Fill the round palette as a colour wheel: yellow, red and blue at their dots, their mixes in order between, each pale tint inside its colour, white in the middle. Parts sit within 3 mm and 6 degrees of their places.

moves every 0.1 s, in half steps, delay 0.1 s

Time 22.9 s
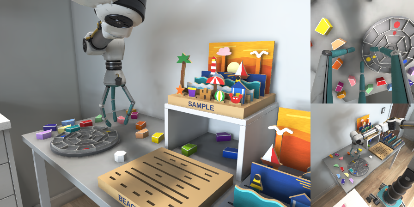C513 R470566460500600500411500545056t500466700i530517700m470517699e484472371

R636498470500626500500e532502462
R634498470500624500500e526504469
R626500471500618500500e519502477
R604510476498598498500e505508486
R573520482500572498500
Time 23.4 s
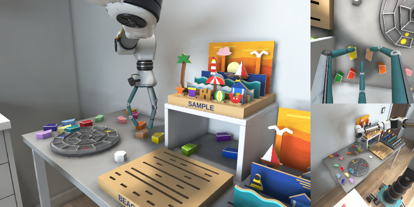C513 R495566454500600500469500595056t500466700i530517700m470517699e489472364

R539518490500542498500
R516510497
hold
hold
hold
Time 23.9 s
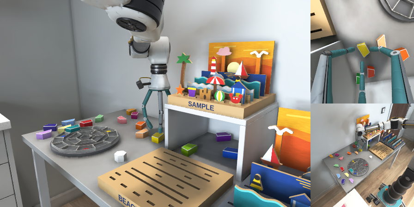C513 R503569453500600500494500600056t500466700i530517700m470517699e489474364

R498522498t500498500i501501500m498502500
R498544498
R498554496t500498500
R496546500
R496526500
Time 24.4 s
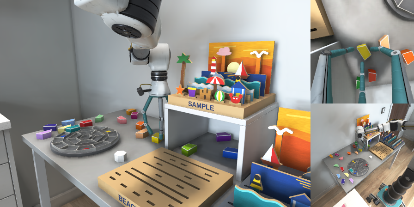C513 R503576452500600500494500600059t500464700i531518700m469518699e486478365

hold
hold
R498498500500500500500
hold
hold
hold
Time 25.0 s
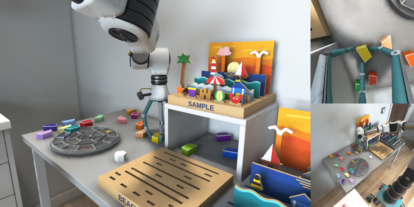C513 R503578452500600500494500600059t500464700i531518700m469518699e485478366

Rt500506500i495497500m505497500
Rt500511500i490494500m509494500
Rt500512500i489494500m510494500
Rt500502499i497498499m502499499
Rt500504498i492495497m506498498
hold
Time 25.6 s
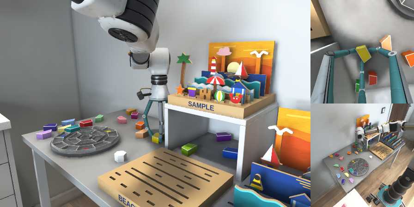C513 R503578452500600500494500600043t500473699i525514700m476513699e485478366

R498486500t500505499m507498499
R496462500m506499499
R488438503500494500500
R471424508500482500500e522462495
R443424519500462500500m505500499
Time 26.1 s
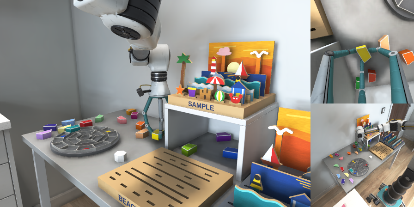C513 R502572453500600500492500600040t500475699i524514699m478512699e488475364

R410432533500438500500
R383452543498422500500
R369472549498412500500
R365488550500410500500
R365494552500408500500e445492559
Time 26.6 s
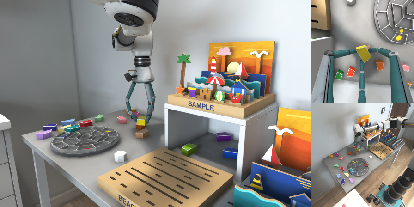C513 R482562460500600500447500585040t500475699i524514699m478512699e484471371

R367500550500410500500t500503500i492494498m505501499e438492561
R369504551500410500500
R385514541500422500500
R410524533500440500500t500504499i492496498m505497499
R443526521502460500500
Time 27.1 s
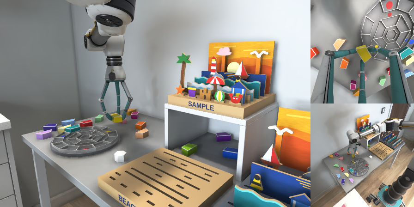C513 R457563470500600500408500538040t500475699i525514700m478513699e471471383

hold
R488506503i492495498m504500499
hold
hold
hold
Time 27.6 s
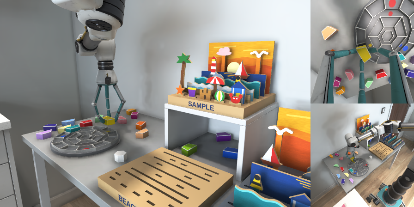C513 R451566473500600501403500526039t500475699i524515700m478511698e469472384

Ri493494498m505501499
hold
R498498498
hold
hold
R498518496
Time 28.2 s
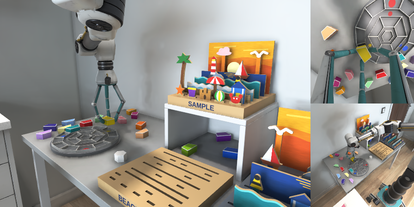C513 R451566472500600501403500526039t500475699i525514700m479512698e469472384

R496536496
R496542496i492494498m505502500
R496534500
R498524500i491496498m503498499
R498518500
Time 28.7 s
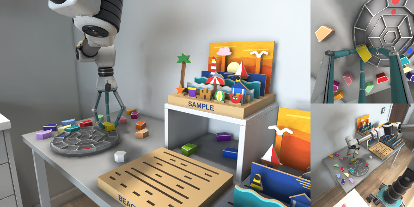C513 R451573472500600501404500526039t500475699i525514700m479512699e466476384

hold
R498506498
Ri492494498m504501500
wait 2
R498500500498500500500t500501500i496497499m502500500
R498498500t500500499i499500500m499500500
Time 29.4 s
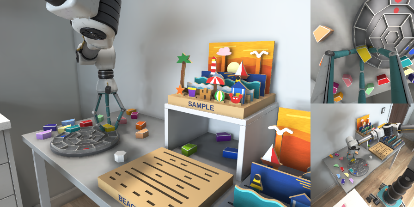C513 R451575472500600501403500526038t500476698i525515700m479510698e465476384

R498494500t500499500i501501500
R498488498t500498500i501501500m498501500
R498466498t500497501i502501500m498502500
R502446492504498496500t500497500i502501500m497502500e537468490
R517432475511490491500t500493500i504502499m494504500
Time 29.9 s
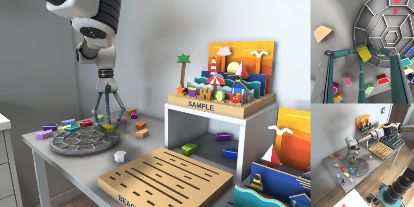C513 R451572472500600500403500526043t500473699i527516700m477512698e467474384

R535434450519480481500i503501500m494504501
R557448421526470471500t500495501i502500500m496504501
R570466400532462464500
R577484386532460458500
R577494384533458456500
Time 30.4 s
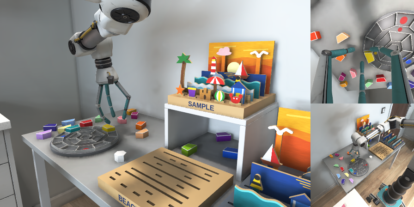C513 R463561460517597518402515510055t500466699i530517700m471516699e491468364

R575502384531458452500
R575506386529460448500
R577508388527462443500e552512371
R580508390525464441500e540520370
R584510395524464439500e526542355
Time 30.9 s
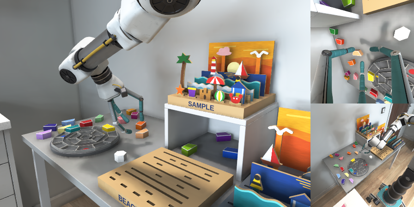C513 R482561438541579545414550490055t500466700i530517700m471517699e505470336

R590512397522466437500e509566336
R598516407518468435500e495572335
R607518422514472435500e486560353
R609524446505474440500e486538391
R608528470499476452500
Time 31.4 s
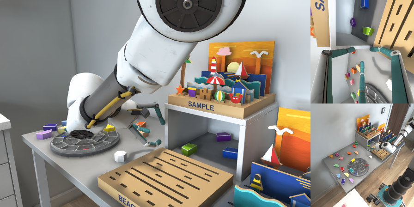C513 R503562420557551565447583482055t500466700i530517700m471517699e505482307

R594530495490480467500
R578530510485484481500
R547520515
hold
R504502504496498500500
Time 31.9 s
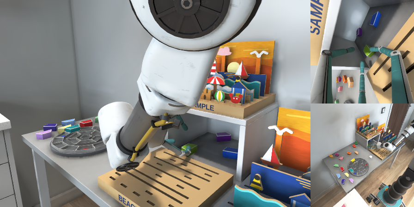C513 R520568420557544569466590471055t500466700i530517700m471517699e505481305

hold
hold
hold
R508504506496498502500t500503499i496498499m503498499
R515510513492496504500t500509498i489494497m510494497
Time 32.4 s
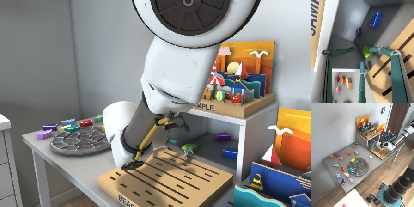C513 R521569420557545569466589469054t500466699i529517700m471516699e505480305

R521516519488494507500t500503499i496498499m504498499
R521518523483494511500t500498501i502501501m497502501
R521518523477492513500e507482514
R519518525471492512500e509476523
R517516523471492512500
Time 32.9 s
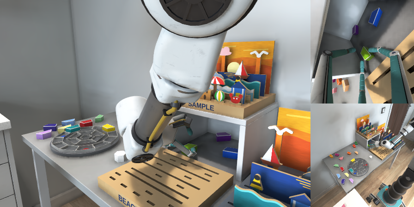C513 R525573424551556566462583459051t500468699i527516699m472516699e507477308

R513510521477492511500
R507506512486494507500
hold
hold
hold
